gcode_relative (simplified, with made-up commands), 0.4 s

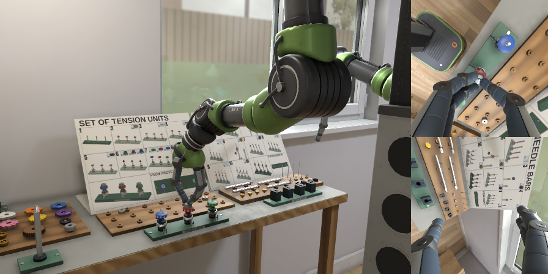R 456 -266 256, 69 -8 -72, 72 4 69, 126, tips 0 -75 146, 12 74 147, -12 74 147. L 385 239 84, 0 0 -100, 83 56 0, 1, tips 0 9 146, 12 -11 147, -12 -8 147. Base. Camera -420 669 423, 84 -50 -19, -51 -86 2

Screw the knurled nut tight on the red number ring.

T2 G91 G1 X-0.2 Y-0.2 Z0.4 A0.0 B0.0 C-1.7 S0.0
T2 M100 (thumb) 0.0 -14.0 -10.1
T2 M100 (index) 0.0 14.2 -7.0
T2 M100 (middle) 0.0 10.0 -7.1
